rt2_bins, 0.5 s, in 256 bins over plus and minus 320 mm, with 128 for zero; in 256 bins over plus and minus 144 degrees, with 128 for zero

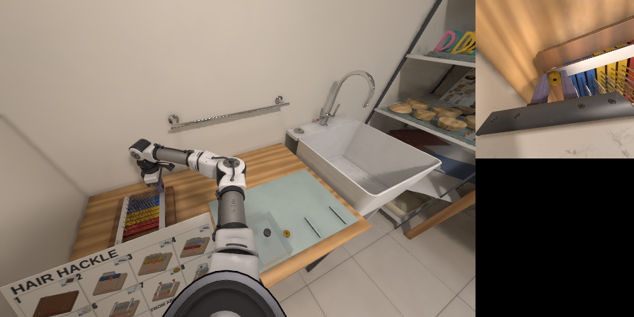R 780 254 826, 0 0 -100, -100 -5 0, 24. Base. Camera 252 -15 1420, 74 -14 -66, -18 -98 0

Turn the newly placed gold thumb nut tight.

0 128 128 128 128 128 121 163 128 128 128
